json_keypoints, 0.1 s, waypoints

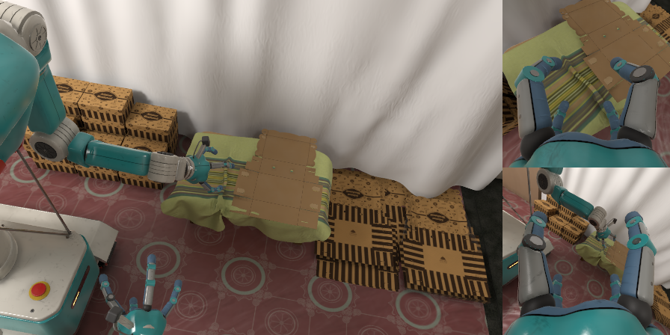R 456 -71 446, -32 94 -15, 90 25 -35, 126, tips 0 -73 123, 72 0 123, 0 72 123, -72 0 123. L 518 370 272, 53 58 -62, 79 -6 62, 90, tips 0 52 123, 51 0 123, 0 -51 123, -52 0 123. Camera 661 -401 1263, -4 63 -78, 99 15 7
{"right": {"points": [494.3, -183.2, 463.8, 390.5, -88.9, 471.1, 522.5, -52.7, 420.1], "thumb": [0.0, -72.5, 123.2], "index": [72.4, 0.0, 123.3], "middle": [0.0, 72.4, 123.3], "ring": [-72.4, 0.0, 123.3]}, "left": {"points": [454.8, 300.7, 346.5, 561.4, 366.8, 305.7, 475.0, 373.2, 238.1], "thumb": [0.0, 51.7, 123.3], "index": [51.4, 0.0, 123.1], "middle": [0.0, -51.5, 123.4], "ring": [-51.7, 0.0, 123.1]}}

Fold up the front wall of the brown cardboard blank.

{"right": {"points": [494.1, -182.9, 464.1, 390.2, -88.6, 471.3, 522.4, -52.5, 420.5]}, "left": {"points": [427.8, 324.4, 331.6, 545.0, 369.5, 290.7, 460.0, 396.9, 226.0], "thumb": [0.0, 51.2, 122.8], "index": [51.8, 0.0, 123.1], "middle": [0.0, -51.9, 123.4], "ring": [-51.2, 0.0, 123.2]}}
